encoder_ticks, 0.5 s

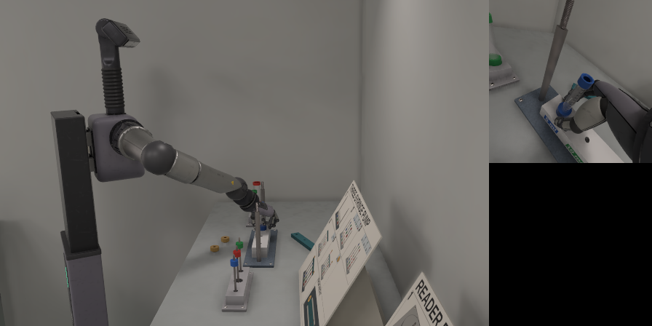R joints 60 93 91 114 -117 -21 57, 440 -303 55, 9 40 -91, 98 -21 0, 33, tips 12 17 105, 20 62 105, 6 62 105, -9 34 55. Torso joints 803. Base. Camera -221 -1709 604, 39 90 -21, 91 -40 -4
2728,3110,3083,3351,716,1813,2694,33,12,17,105,20,62,105,6,62,105,-9,34,55,803,0,0,2048

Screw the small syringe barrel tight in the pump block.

2730,3112,3083,3355,716,1808,2697,23,12,21,105,20,58,105,5,56,106,-9,34,56,803,0,0,2048
